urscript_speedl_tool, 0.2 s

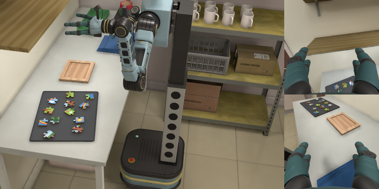R -100 1236 2242, -47 59 -66, -81 0 59, 112, tips 19 -66 131, 19 66 131, -19 66 131, -19 -66 131. L -265 753 1484, -97 7 23, 23 12 96, 112, tips 19 66 131, 19 -66 131, -19 -66 131, -19 66 131. Base. Camera 1381, 3 60 80, 100 -4 0

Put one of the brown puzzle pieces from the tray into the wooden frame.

speedl(in_tool([-0.002, 0.004, 0.001, 0.00, 0.00, 0.00]), a=5) # right
rq_move(0) # right
set_thumb([0.000, 0.000, 0.000]) # right
set_index([0.000, 0.000, 0.000]) # right
set_middle([0.000, 0.000, 0.000]) # right
set_ring([0.000, 0.000, 0.000]) # right
speedl(in_tool([0.001, 0.003, 0.003, 0.00, 0.00, 0.00]), a=5) # left
rq_move(0) # left
set_thumb([0.000, 0.000, 0.000]) # left
set_index([0.000, 0.000, 0.000]) # left
set_middle([0.000, 0.000, 0.000]) # left
set_ring([0.000, 0.000, 0.000]) # left
set_base([0.059, 0.233, 0.48])
